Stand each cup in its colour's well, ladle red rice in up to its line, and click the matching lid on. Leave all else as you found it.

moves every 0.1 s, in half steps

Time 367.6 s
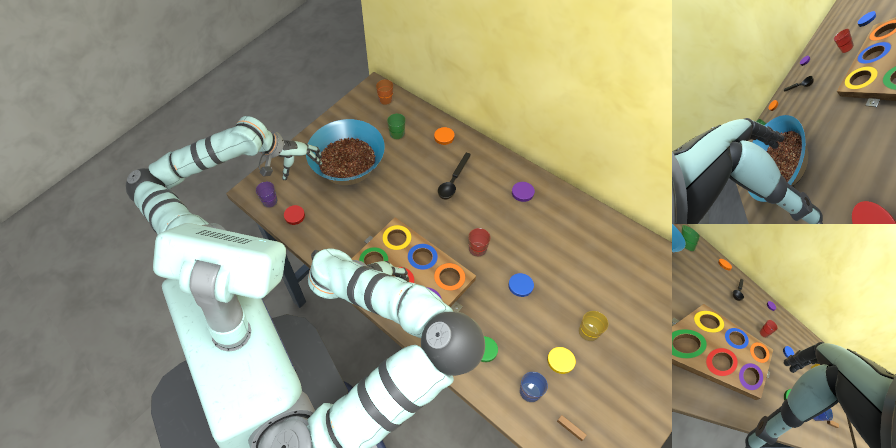C556 R486765384500600500590500544081t513490603i518589604m503590605e514694324 L438776478500600500410500456081t513510603i518411604m503411605e348750452

R499498496 L499496496
E490502
L499496498 E466505
R499496498 E433511
E401516
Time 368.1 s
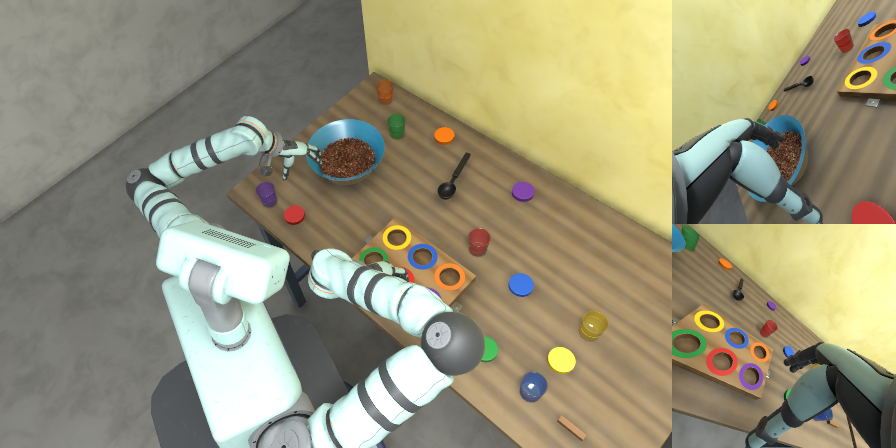C556 R486765384500600500590500544081t513490603i518589604m503590605e514694324 L438776478500600500410500456081t513510603i518411604m503411605e348750452

E379520
E371521
E380519
E405515
E440510
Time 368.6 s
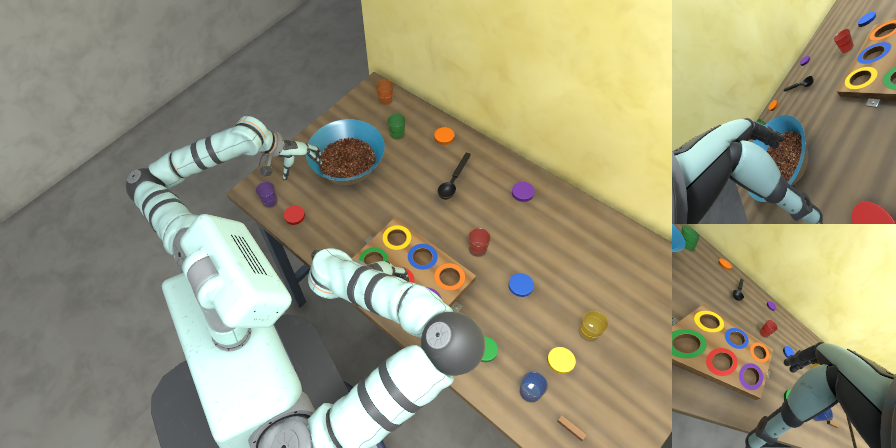C556 R486765384500600500590500544081t513490603i518589604m503590605e514694324 L438776478500600500410500456081t513510603i518411604m503411605e348750452

hold
hold
hold
hold
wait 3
R497500496501500503500
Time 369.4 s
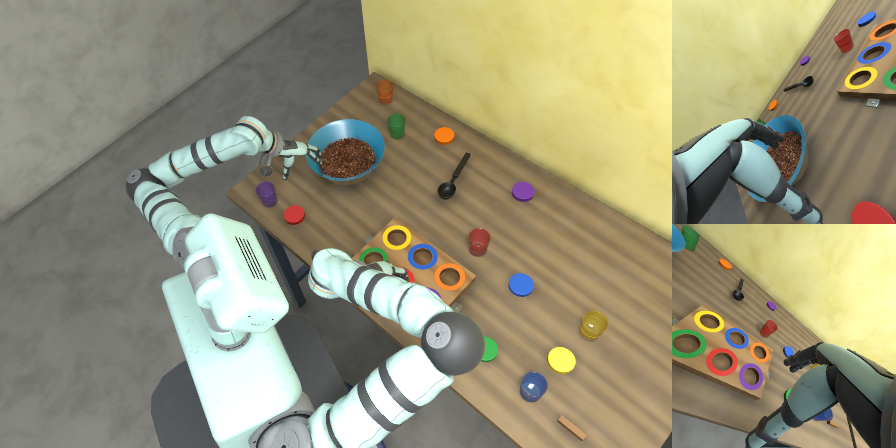C556 R486765384500600500590500544081t513490603i518589604m503590605e514694324 L438776478500600500410500456081t513510603i518411604m503411605e348750452

R493504496501504507500
R487508496499508515500e510512498
R480514495500512527500e514520494
R474518494499516538500e521530490
R467518495499520548500e524540487
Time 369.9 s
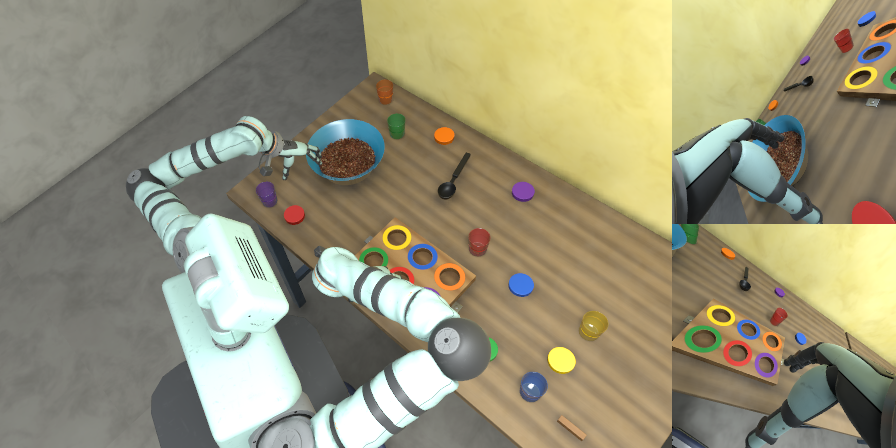C556 R481768383480598500591518536081t513490603i518589604m503590605e518699323 L438776478500600500410500456081t513510603i518411604m503411605e348750452

R457516497499526557500e528548485
R451510500499534566500e532560480
R446500505496540576500e532566476
R446488509496546585500e531572468
R453470519494554593500e529580463
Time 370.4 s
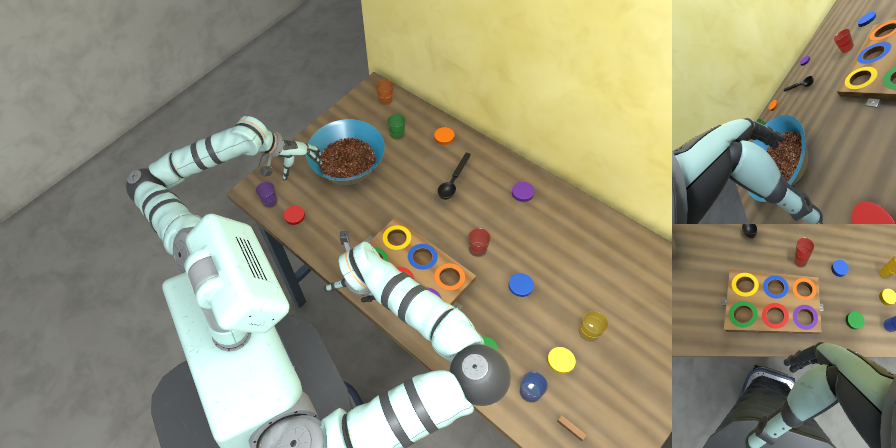C556 R466769385426566515567574507081t513490603i518589604m503590605e525715317 L438776478500600500410500456081t513510603i518411604m503411605e348750452

R468452529490562602500e526588457
R490438538486570611500e520596450
R522426546482576618500e515600443
R564424551479582625500e507602436
R612432548473586632500e499604430
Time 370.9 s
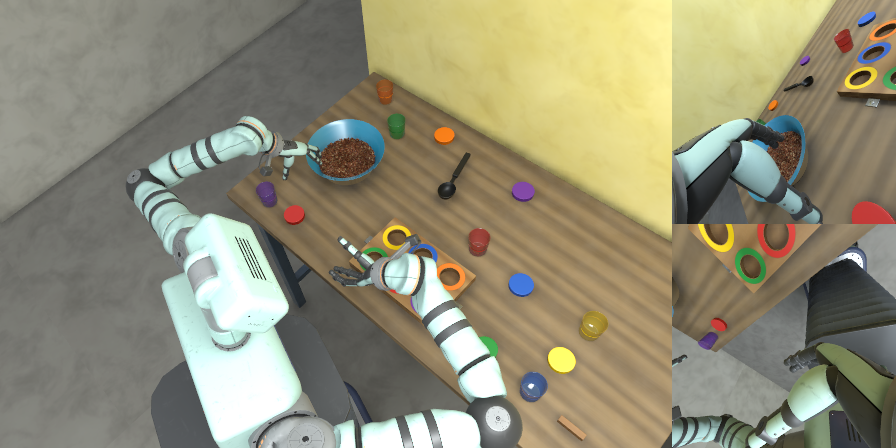C556 R468750399428485568463591481081t513490603i518589604m503590605e530739303 L438776478500600500410500456081t513510603i518411604m503411605e348750452

R659452538471586637500e488604425
R700486520467586644500e477604420
R732530491465586648500e467596417
R739570459467584649500e459586415
R715584434475576641500e459566424
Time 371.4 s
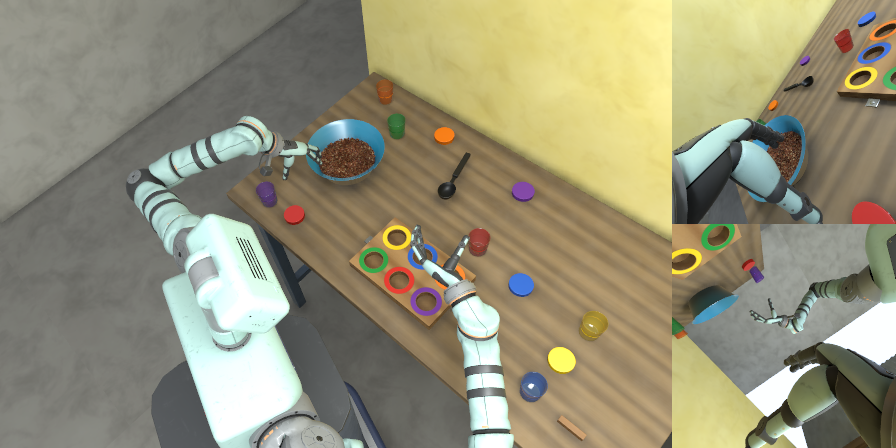C556 R526752402534488593407482532081t513490603i518589604m503590605e524764282 L439776478500600500410500456081t513510603i518411604m503411605e347750452

R671564428484562624500e470538443
R622526437489546604500e485512462
R579498452493534590500e497494474
R550486462493524581500e503484481
R526488466492514576500
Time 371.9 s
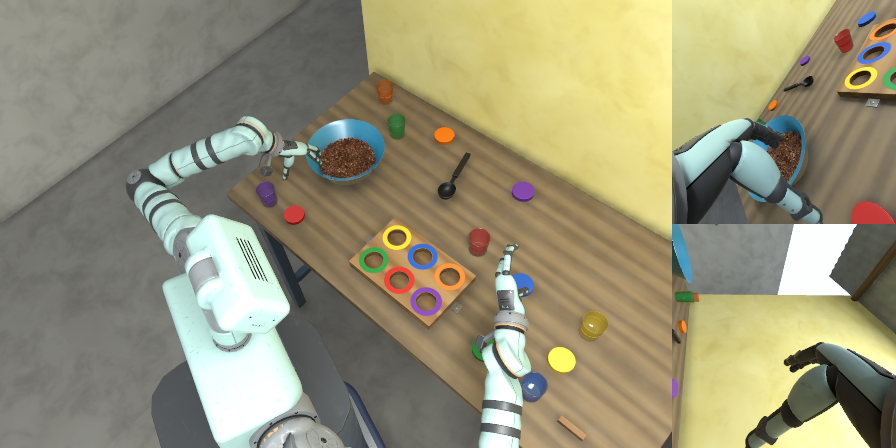C556 R559761387551547572478426564081t513490603i518589604m503590605e521765271 L438776478500600500410500456081t513510603i518411604m503411605e348750452

R507488468492508574500e503482486
R491488469492504572500e502484487
R477488471490496566500e503482486
R468492464485492557500e501478480
R470508443476494548500e496474467
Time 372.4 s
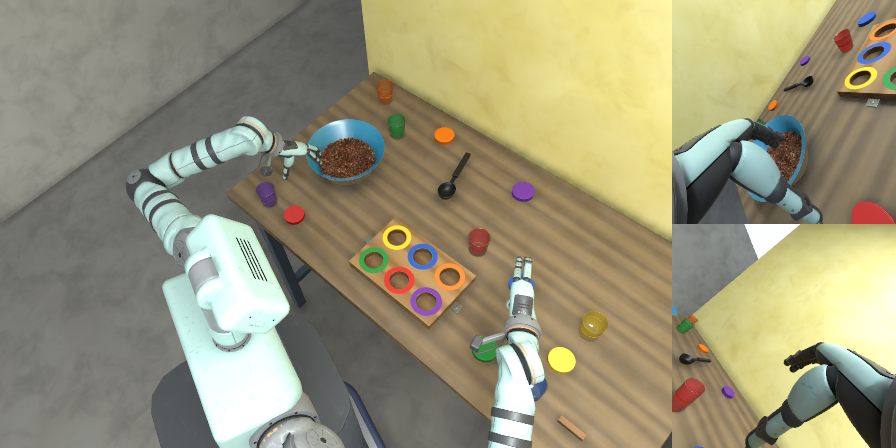C556 R555761378512576564525435572081t513490603i518589604m503590605e521760266 L438776478500600500410500456081t513510603i518411604m503411605e348750452

R481530412461496534500e488472452
R494550390451498518500e483472445
R503554381448500506500e478470445
R505550385450500498500e476472448
R505542395453500497500e480472459
